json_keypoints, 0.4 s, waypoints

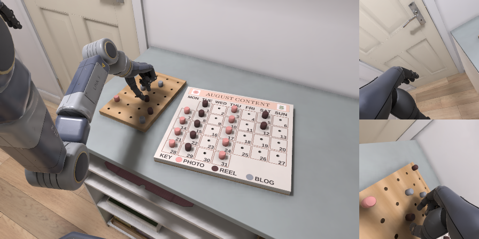R 549 -203 814, -2 -29 -96, 100 -9 0, 18, tips 15 24 124, 15 70 125, 6 44 74, -10 40 66, -21 39 60. L 514 208 1006, 0 0 -100, -100 0 0, 96, tips 15 12 123, 21 -106 124, 4 -106 125, -13 -107 122, -28 -104 102. Base. Camera -80 -486 1353, 69 18 -70, 23 -97 -3
{"right": {"points": [551.8, -168.3, 928.6, 530.1, -201.5, 813.8, 567.8, -204.9, 813.9], "thumb": [15.0, 24.0, 124.2], "index": [14.7, 70.1, 125.4], "middle": [6.3, 43.6, 73.9], "ring": [-9.8, 40.4, 65.9], "little": [-21.1, 39.4, 59.5]}, "left": {"points": [514.4, 207.8, 1125.9, 456.1, 207.7, 1006.0, 572.1, 207.7, 1005.7], "thumb": [15.0, 12.0, 123.1], "index": [21.1, -105.7, 124.2], "middle": [4.0, -106.2, 125.3], "ring": [-12.6, -106.9, 121.5], "little": [-28.2, -104.4, 102.2]}, "base": [0.0, 0.0, 0.000]}

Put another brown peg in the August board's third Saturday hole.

{"right": {"points": [551.7, -167.5, 909.3, 534.6, -201.2, 794.5, 563.4, -203.8, 794.6], "thumb": [15.0, 29.1, 124.2], "index": [15.3, 62.4, 125.4], "middle": [6.1, 43.1, 73.7], "ring": [-9.9, 40.6, 65.2], "little": [-21.7, 39.5, 59.1]}, "left": {"points": [514.4, 207.6, 1125.9, 456.2, 207.5, 1006.0, 572.2, 207.6, 1005.8]}}
